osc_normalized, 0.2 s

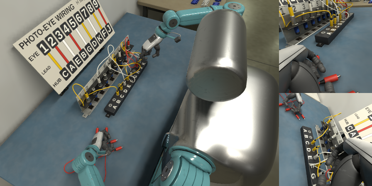R 389 -316 193, 0 0 -100, 69 72 0, 14, tips 17 27 106, 18 67 107, 6 43 74. L 390 111 10, -38 -43 -82, -74 67 0, 14, tips 17 -26 106, 18 -67 107, 6 -43 74. Base. Camera 101 389 909, 27 -54 -80, -90 -44 0

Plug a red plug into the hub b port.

[0.000, 0.000, 0.000, 0.000, 0.000, 0.000, 0.72, 0.000, 0.000, 0.000, 0.000, 0.000, 0.000, 0.000, 0.000, 0.000, -0.021, -0.014, -0.054, 0.000, 0.000, 0.000, 0.71, 0.000, 0.000, 0.000, 0.000, 0.000, 0.000, 0.000, 0.000, 0.000, 0.000, 0.000, 0.000]
